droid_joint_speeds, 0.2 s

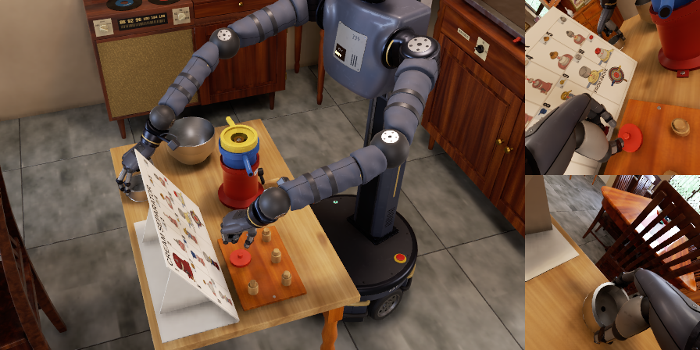R joints 80 10 -113 33 83 -35 37, 772 -158 34, 0 0 -100, 100 0 0, 79, tips 15 1 126, 24 95 126, 6 95 126, -10 40 60, -21 40 54. L joints 75 36 -85 50 114 -56 -57, 680 248 83, -1 0 -100, -50 86 0, 11, tips 15 -29 124, 15 -65 125, 6 -44 74, -10 -40 66, -21 -39 59. Torso joints 706. Base. Camera 1229 1145 1228, -43 -62 -66, -82 57 0

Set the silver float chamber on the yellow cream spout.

[0.09, 0.06, -0.01, 0.15, -0.05, -0.06, 0.09, 0.34, 0.005, 0.013, 0.000, -0.002, -0.006, 0.000, 0.000, -0.006, 0.000, 0.000, 0.003, -0.007, -0.001, 0.002, -0.005, 0.00, 0.01, 0.00, 0.01, 0.00, 0.00, 0.01, 0.89, 0.000, 0.000, 0.000, 0.000, 0.000, 0.000, 0.000, 0.000, 0.000, 0.000, 0.000, 0.000, 0.000, 0.000, 0.000, 0.000, 0.000, 0.000, 0.00]
